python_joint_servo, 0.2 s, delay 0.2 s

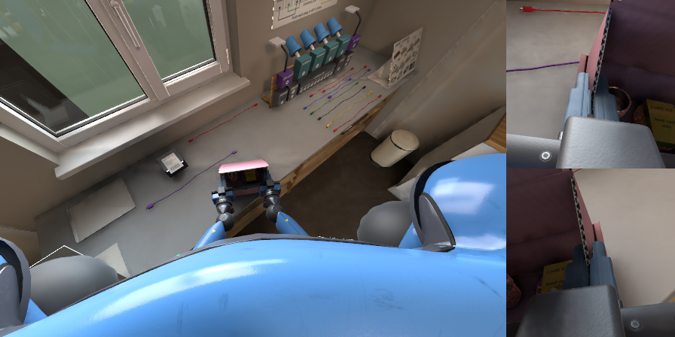R joints -28 -24 102 -81 -29 90, 463 -136 125, 97 -4 -26, -5 -100 -3, 6. L joints -40 -20 99 -80 -40 91, 463 81 125, 97 2 -25, 3 -100 3, 6. Torso joints 747. Base. Camera 94 -10 875, 47 -8 -88, -16 -99 0
right.servo_j([-0.484, -0.419, 1.782, -1.411, -0.512, 1.568])
right.gripper.move(0.006)
left.servo_j([-0.692, -0.345, 1.731, -1.390, -0.699, 1.587])
left.gripper.move(0.006)
torso.move(0.747)
base.move(0.000, 0.000, 0.000)

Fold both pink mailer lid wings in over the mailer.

right.servo_j([-0.485, -0.419, 1.785, -1.399, -0.514, 1.557])
right.gripper.move(0.000)
left.servo_j([-0.690, -0.346, 1.732, -1.379, -0.698, 1.576])
left.gripper.move(0.024)
